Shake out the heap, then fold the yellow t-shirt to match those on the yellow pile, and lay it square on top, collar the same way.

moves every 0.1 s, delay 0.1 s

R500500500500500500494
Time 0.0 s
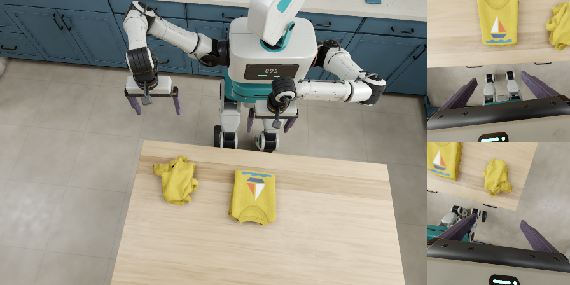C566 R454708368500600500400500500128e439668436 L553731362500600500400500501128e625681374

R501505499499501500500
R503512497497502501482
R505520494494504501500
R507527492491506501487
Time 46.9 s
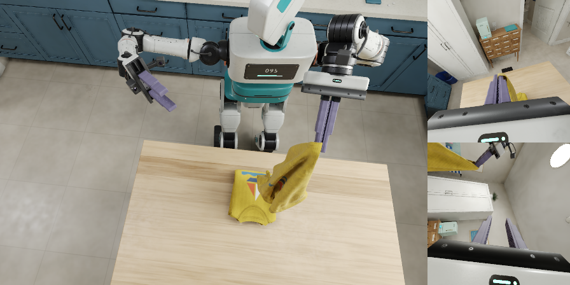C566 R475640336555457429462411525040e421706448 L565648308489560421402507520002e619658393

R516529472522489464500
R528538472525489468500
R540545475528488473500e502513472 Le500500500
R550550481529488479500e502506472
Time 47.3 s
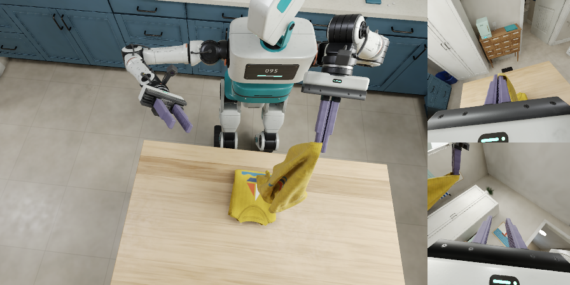C566 R484655324544458421420442487040e421717437 L565648308489560421402507520002e619658393

R556555488529489484500e504503473
R560560495530489488500e505500474 Le503498500
R560560504529490493500e506496475 Le501499502
R556559512527491498500e506495476
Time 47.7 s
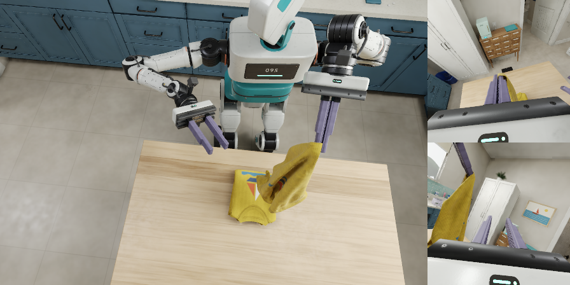C566 R509679320551485415415475453040e423719424 L565649308489560421402507520002e620657393

R550556518525492501500e507493479 Le497502500
R543553521523493503500e506492482
R535549522520494505500e506491484
R527543522517495506500e506492486
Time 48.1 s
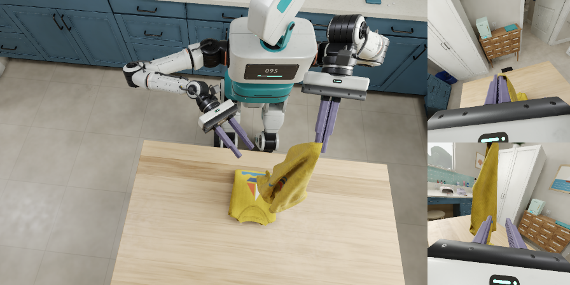C566 R530703328560516422421493438040e426716415 L565648308489561421402507520002e619658393

R520535521514496505500e506492489
R514527517510497505500e504494492
R509519512507498504500e503495494
R504511507504499502500e502498497
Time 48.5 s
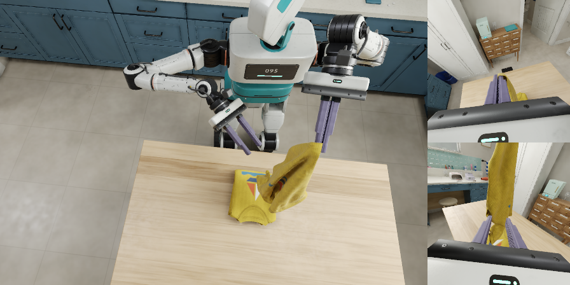C566 R538717336562533429425499434040e428713410 L565648308489560421402507520002e619658393

R501504503502500501500e501497499
Re499499500
hold
hold
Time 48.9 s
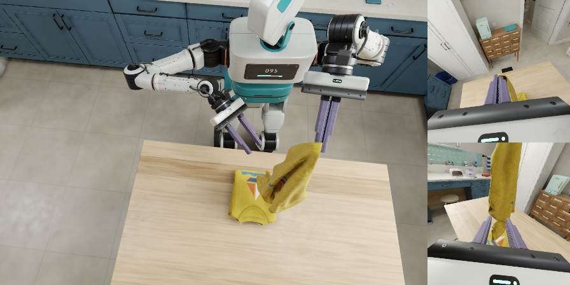C566 R539720338561538431425500434040e428712409 L565648308489560421402507520002e619658393

hold
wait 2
L510440500478500504500
L518388503460500507500e527485524
L515414508470500506500e519489519
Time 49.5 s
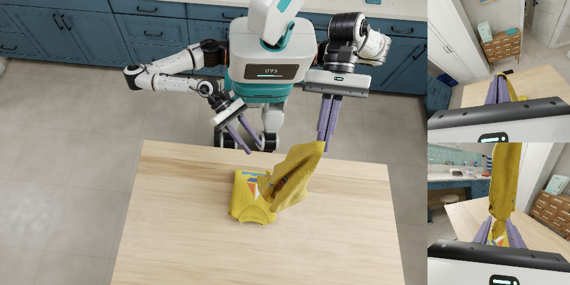C566 R538720337561538431425500434040e428712409 L566639307488550414402508518002e622656395

L503479503491500502500e507498504
L489557493519500496500e491508489
R500501499 L484595494534500494500e477512481
L496519499507500499500e495502497
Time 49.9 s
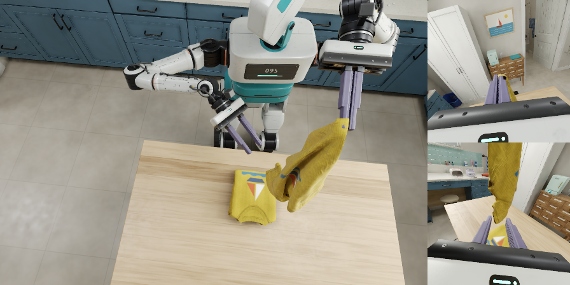C566 R539720338561538431425500434040e428712409 L569628308486538408402508518002e625655397

L511433504477500504500e514491514
L506481506495500501500e503497504
L490563500523500496500e485509487
L495517493504500499500e498502497
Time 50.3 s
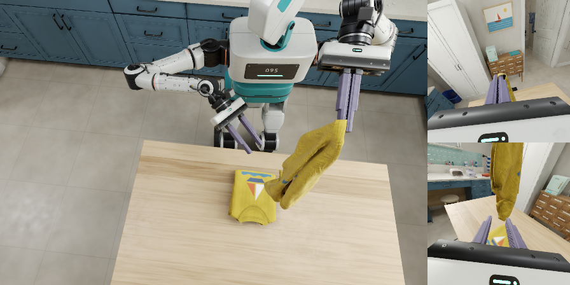C566 R539719338562537431425500434040e428712409 L569625309486535408402507518002e624654397

L510435501476500504500e515491514
L506480509495500502500e503497505
L489571502527500496500e481511485
L484577491527500495500e480512483
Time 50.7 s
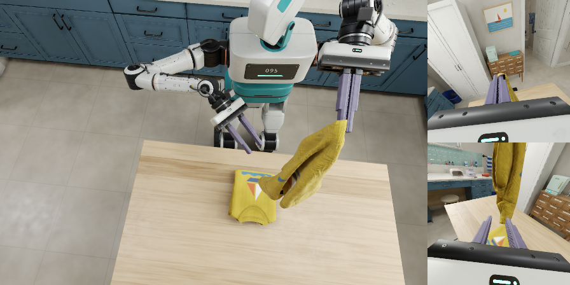C566 R539719338562537431425500434040e428712409 L569625309486535407402507518002e624654397

L493531497e490505494
L502502506e498500500
L502498504500500500500
hold
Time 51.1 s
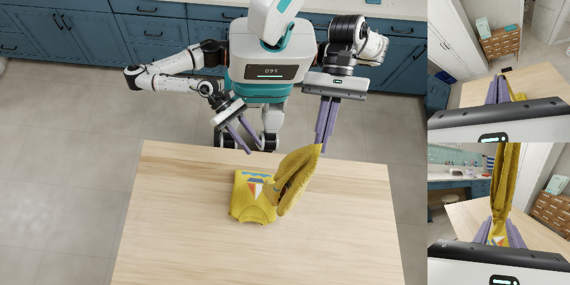C566 R539719338561537431425500434040e428712409 L565648308488560421402506520002e619658393

hold
hold
hold
hold
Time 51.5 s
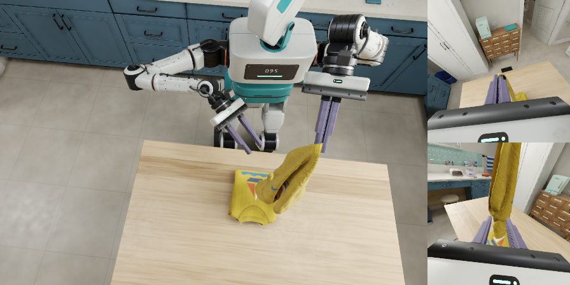C566 R539720338561537431425500434040e428712409 L565648308488561422402507520002e618658393

hold
hold
hold
hold
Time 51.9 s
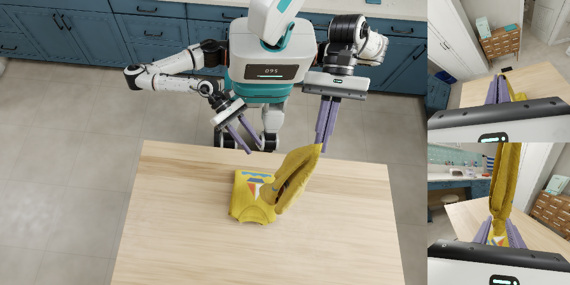C566 R539720338561537431425500434040e428712409 L565648308488561422402507520002e619658393

hold
hold
hold
hold
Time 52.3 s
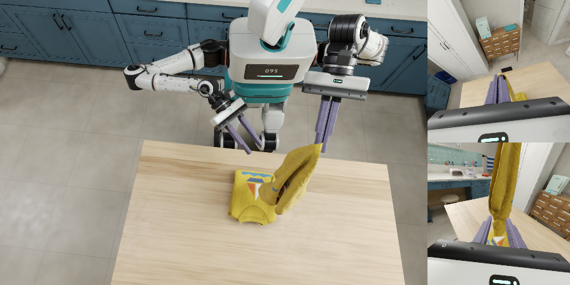C566 R539720338561537431425500434040e428712409 L565648308488561422402507520002e619658393

hold
hold
hold
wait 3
R504502499499502500500
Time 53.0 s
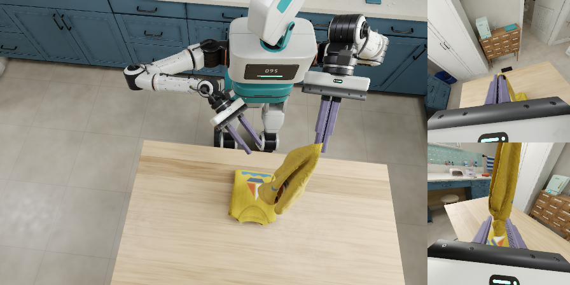C566 R539720338561537431425500434040e428712409 L565648308488561422402507520002e619658393

R510503497499505499497
R515503496498509499500
R518503495497512499500
R519503495496513498500
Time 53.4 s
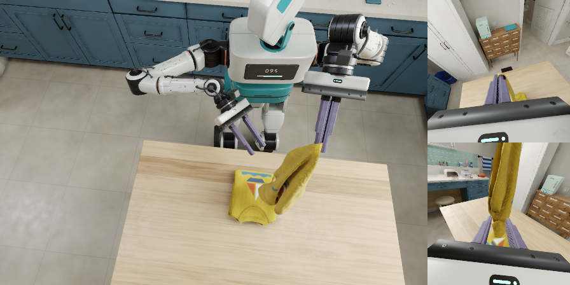C566 R543721337556536426420499439040e433712401 L565648308488561422402507520002e618658393

R518502495496513497496e536496459
R517502495496513498500e540497460
R516502495496513498500e544499463
R516503495497513498500e547498467
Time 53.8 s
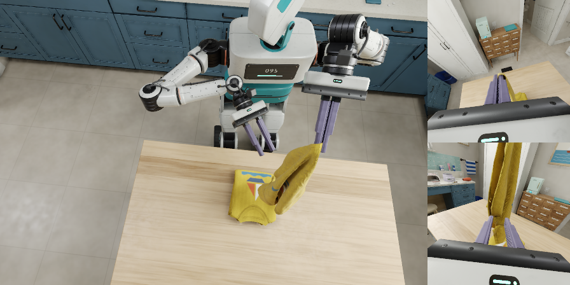C566 R551722335542529414410499456033e449711383 L565648308488561421402507520002e619657393

R516502495497513499496
R516501495496513499500
R515501495496512499500
R514502495496512500500
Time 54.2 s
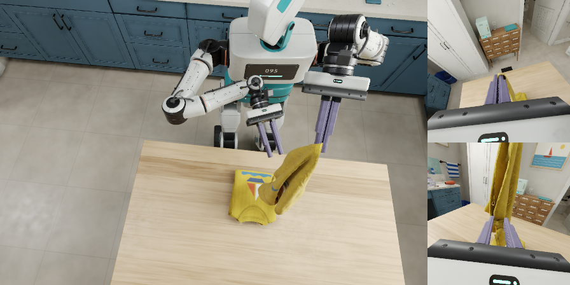C566 R558722333525523406403500475029e471711371 L565648308488561422402507520002e619657393

R513502496496512500497
R510501497497510500500
R506501498498507500500
R503500499499504499500
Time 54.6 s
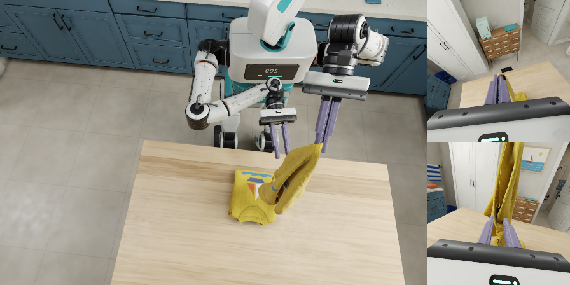C566 R564723331508518402400499492026e490711366 L565648308488561422402507520002e619657393

R501500500
hold
hold
hold
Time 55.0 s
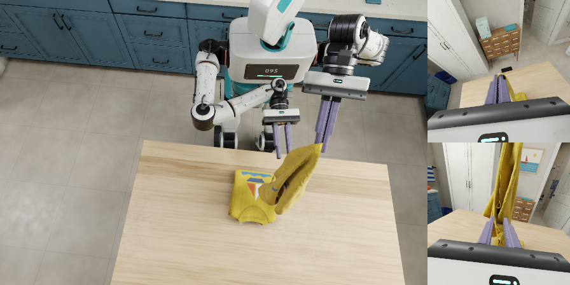C566 R564723331505517402400500495026e493711366 L565648308488561422402507520002e619657393

R500497500
R500493500500499500497e498493501
R500488499
R500485498499499500500
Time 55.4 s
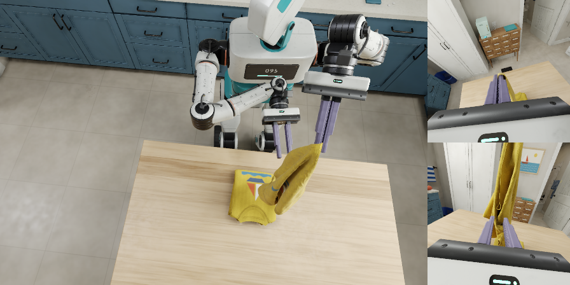C566 R564721331505517402400500495025e493710366 L565648308488561422402507520002e619657393

R500485498499499501497
R500485498499499500493
R501484497499499500500
R501485495499499500500
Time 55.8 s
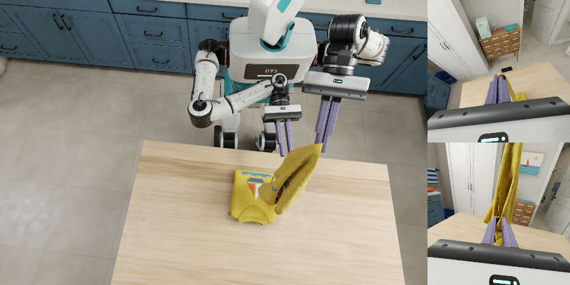C566 R565714330507516402400500493016e491707366 L565648308488561422402507520002e619657393

R501487493499499500500
R501489491499499500500
R501492488499499500500e494494502
R501496486
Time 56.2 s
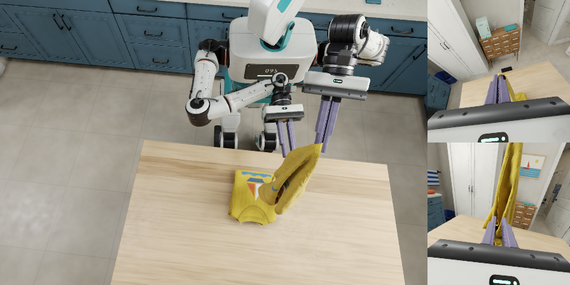C566 R565709326508515401400500492016e490705367 L565648308488561422402507520002e619657393

R501498485
R501500485
R501501489
R501502492
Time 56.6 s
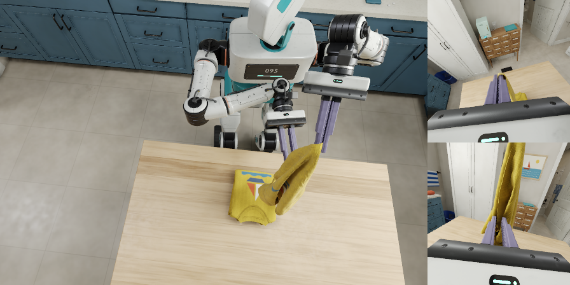C566 R566708320508515401400500492016e488704367 L565648308488561422402507520002e619657393

R501501496500500500497
R500501499500500500508
hold
R500500500
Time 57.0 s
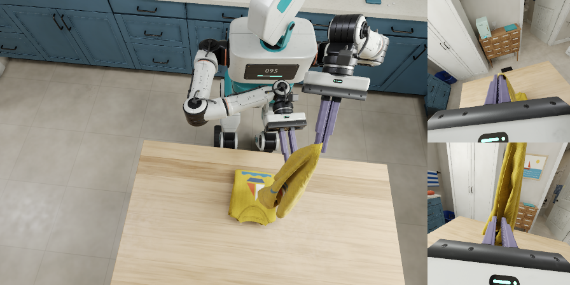C566 R566709318508514401400500491014e487705367 L565648308488561422402507520002e619657393

hold
hold
hold
hold
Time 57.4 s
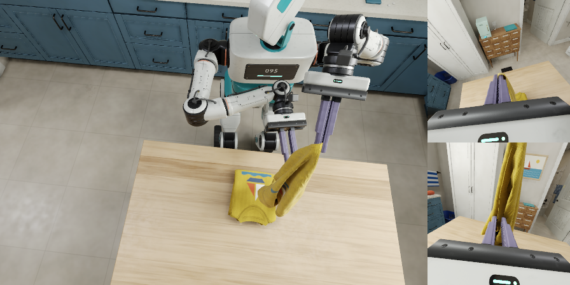C566 R566709318508514401400500491014e487705367 L565648308488561422402507520002e619657393

hold
hold
hold
hold
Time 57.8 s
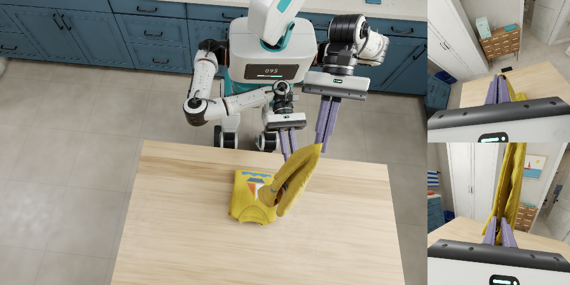C566 R566709318508514401400500491014e487705367 L565648308488561422402507520002e619657393

hold
hold
hold
R500500503
R501499506500501500500
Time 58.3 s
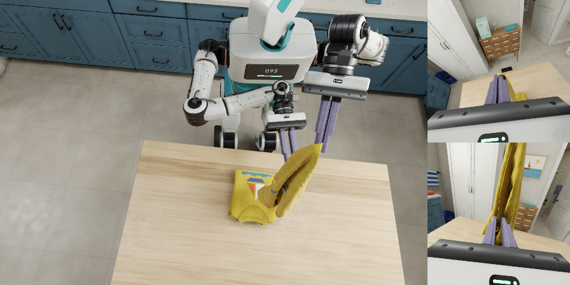C566 R566709318508514401400500491014e487705367 L565648308488561422402507520002e619657393

R502496510499502500500
R502493511499503500500
R501490507500503500500
R501487503500503500500e508490501
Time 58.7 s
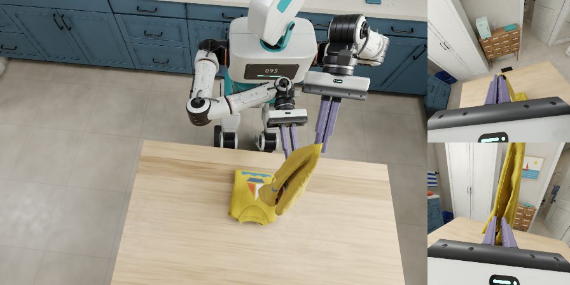C566 R566708321507514401400500493014e491704367 L565648308488561422402507520002e619657393

R502486500e507489502
R502487499500502500500e505492501
R501488496e504494501
R500492492500501500500e502496501
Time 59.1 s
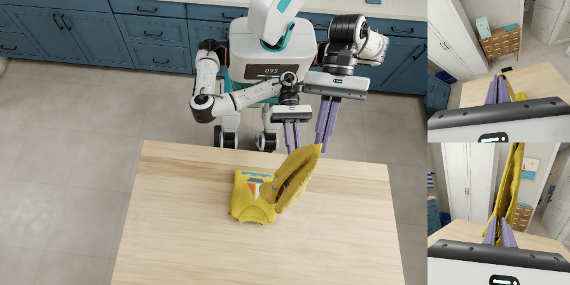C566 R567701322502514401400500497014e494700368 L565648308488561422402507520002e619657393

R500497489500501500500e499500500
R500500487e498501500
R499501489
R499501492
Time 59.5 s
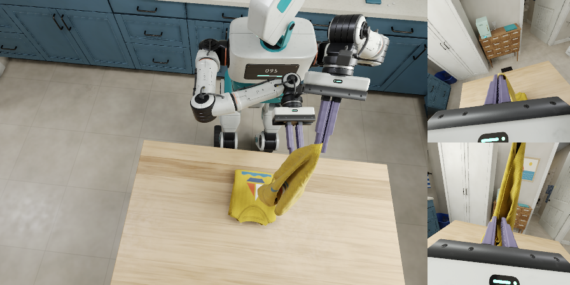C566 R567699319501514401400500499014e494699368 L565648308488561422402507520002e619657393

hold
hold
R500500500
hold
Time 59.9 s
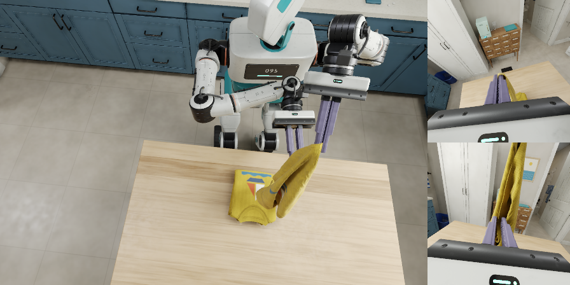C566 R567700316501514401400500499014e493699368 L565648308488561422402507520002e619657393

hold
hold
hold
hold
